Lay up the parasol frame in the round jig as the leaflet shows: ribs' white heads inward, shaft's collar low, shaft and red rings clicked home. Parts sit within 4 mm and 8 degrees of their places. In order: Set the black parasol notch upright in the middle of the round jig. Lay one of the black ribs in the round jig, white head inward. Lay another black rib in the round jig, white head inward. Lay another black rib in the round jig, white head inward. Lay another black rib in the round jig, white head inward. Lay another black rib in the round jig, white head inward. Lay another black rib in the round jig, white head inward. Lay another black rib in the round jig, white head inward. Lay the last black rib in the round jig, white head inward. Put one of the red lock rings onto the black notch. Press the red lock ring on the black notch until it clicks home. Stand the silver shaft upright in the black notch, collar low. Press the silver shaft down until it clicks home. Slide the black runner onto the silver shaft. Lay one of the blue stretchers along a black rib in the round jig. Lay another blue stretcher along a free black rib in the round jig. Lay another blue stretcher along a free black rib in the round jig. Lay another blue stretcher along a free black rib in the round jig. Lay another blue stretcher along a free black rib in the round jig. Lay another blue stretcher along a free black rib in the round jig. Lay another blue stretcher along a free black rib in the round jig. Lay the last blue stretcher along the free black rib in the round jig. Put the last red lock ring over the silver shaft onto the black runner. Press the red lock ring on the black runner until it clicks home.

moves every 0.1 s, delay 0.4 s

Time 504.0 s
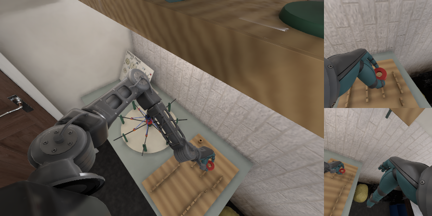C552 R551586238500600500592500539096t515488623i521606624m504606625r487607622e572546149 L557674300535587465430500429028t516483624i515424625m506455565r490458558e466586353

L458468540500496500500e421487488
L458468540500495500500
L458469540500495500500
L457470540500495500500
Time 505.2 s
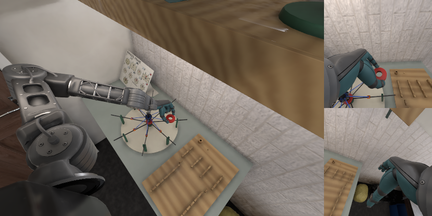C552 R551586238500600500592500539096t515488623i521606624m504606625r487607622e572546149 L506637349541587472444500417028t516483624i515424625m506455565r490458558e387568330

L458490539500496499500e490492481
L463496535500496500500e492506487
L474502525e493510492
L484505515e497508497
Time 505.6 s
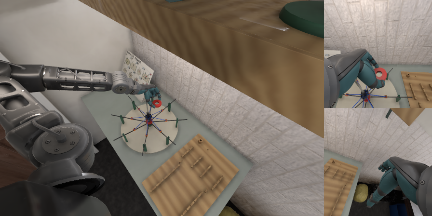C552 R551586238500600500592500539096t515488623i521606624m504606625r487607622e572545149 L489628366543587475450500413028t516483624i515424625m506455565r490458558e380556318

L493504506e498505499
Le500501500
L500500500
hold
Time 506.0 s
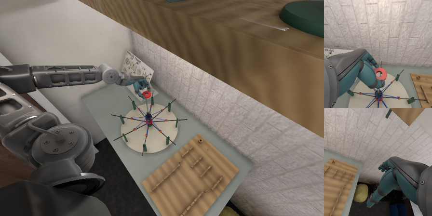C552 R551586238500600500592500539096t515488623i521606624m504606625r487607622e572546149 L478628378544587476453500412028t516483624i515424625m506455565r490458558e377559314

hold
hold
hold
L500504500
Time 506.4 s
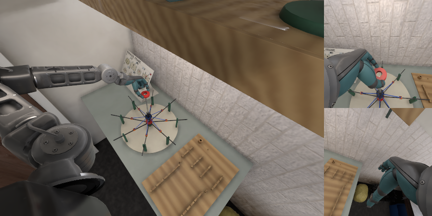C552 R551586238500600500592500539096t515488623i521606624m504606625r487607622e572545149 L477628378543587476453500412028t516483624i515424625m506455565r490458558e377559314

L499510500
L499521500
L499531500
L500543500
L500549500
L500552500
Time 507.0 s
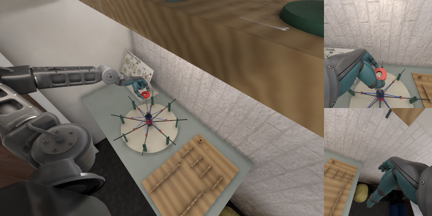C552 R551586238500600500592500539096t515488623i521606624m504606625r487607622e572545149 L477631378543587476453500412028t516483624i515424625m506455565r490458558e377560315

L500551500500499500500
L500545500
Re501500500 L499537500e510515514
L499524500500500500500
